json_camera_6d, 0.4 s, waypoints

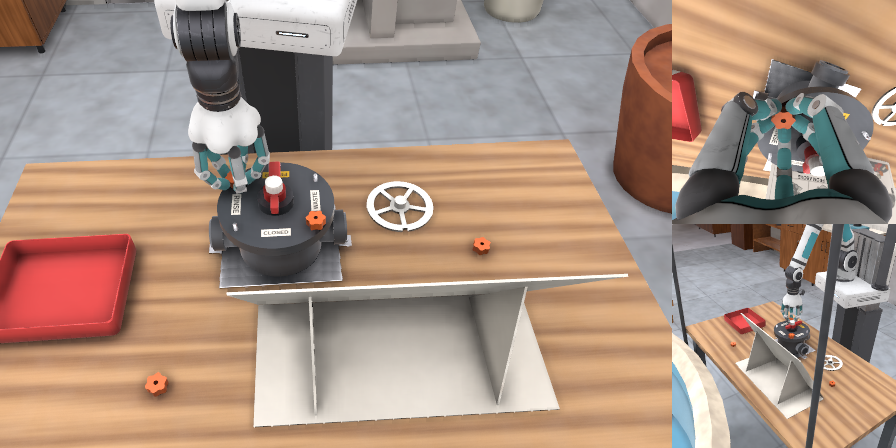R -162 -77 851, -1 65 76, 84 41 -34, 21, tips 0 -18 146, 17 -5 146, 10 15 146, -11 16 146, -18 -6 146. Camera 724, 1 -65 -76
{"arm": {"position": [-0.162, -0.077, 0.851], "rotation": [0.539, -0.640, 0.548, 0.843, 0.414, -0.345], "gripper": 0.021, "thumb": [0.000, -0.018, 0.146], "index": [0.017, -0.005, 0.146], "middle": [0.010, 0.015, 0.146], "ring": [-0.011, 0.016, 0.146], "little": [-0.018, -0.006, 0.146]}}

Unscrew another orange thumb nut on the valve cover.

{"arm": {"position": [-0.163, -0.077, 0.850], "rotation": [-0.287, -0.729, 0.622, 0.958, -0.217, 0.188], "gripper": 0.006, "thumb": [0.000, 0.002, 0.134], "index": [-0.010, 0.003, 0.127], "middle": [-0.005, -0.008, 0.128], "ring": [0.004, -0.009, 0.128], "little": [0.010, 0.003, 0.127]}}
